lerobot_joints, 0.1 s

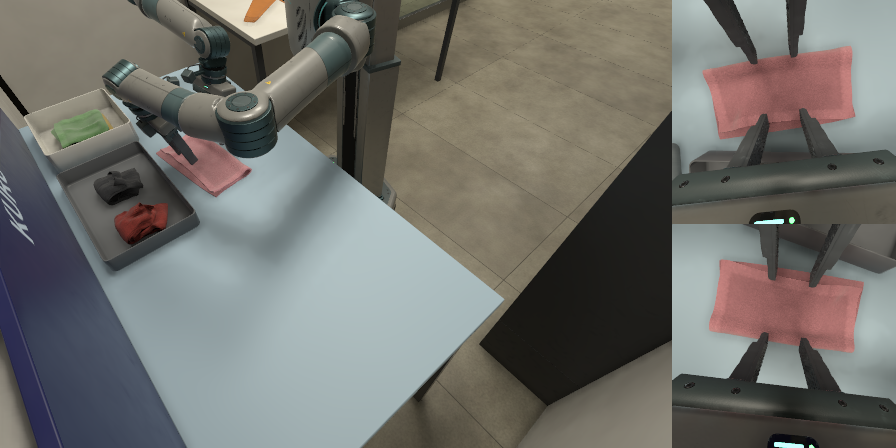R joints 95 1 -97 114 78 -82 92, 460 131 62, 22 9 -97, 40 -92 1, 51. L joints 90 38 -92 101 103 -89 -96, 560 174 64, -22 -9 -97, -38 93 0, 51. Torso joints 615. Base. Camera 546 1077 765, -28 -55 -79, -89 45 0
{"right_j1.pos": 95.4, "right_j2.pos": 0.8, "right_j3.pos": -97.4, "right_j4.pos": 114.2, "right_j5.pos": 77.6, "right_j6.pos": -81.8, "right_j7.pos": 91.7, "right_grip.pos": 40, "left_j1.pos": 90.0, "left_j2.pos": 38.3, "left_j3.pos": -91.9, "left_j4.pos": 100.5, "left_j5.pos": 103.3, "left_j6.pos": -89.3, "left_j7.pos": -95.9, "left_grip.pos": 40, "t1.pos": 614.8, "forward.pos": 0.0, "left.pos": 0.0, "turn_left.pos": 0.0}

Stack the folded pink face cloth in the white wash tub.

{"right_j1.pos": 93.7, "right_j2.pos": 0.4, "right_j3.pos": -98.9, "right_j4.pos": 113.6, "right_j5.pos": 75.5, "right_j6.pos": -81.1, "right_j7.pos": 92.5, "right_grip.pos": 40, "left_j1.pos": 88.4, "left_j2.pos": 38.2, "left_j3.pos": -92.5, "left_j4.pos": 100.9, "left_j5.pos": 101.8, "left_j6.pos": -87.8, "left_j7.pos": -95.4, "left_grip.pos": 40, "t1.pos": 614.8, "forward.pos": 0.0, "left.pos": 0.0, "turn_left.pos": 0.0}
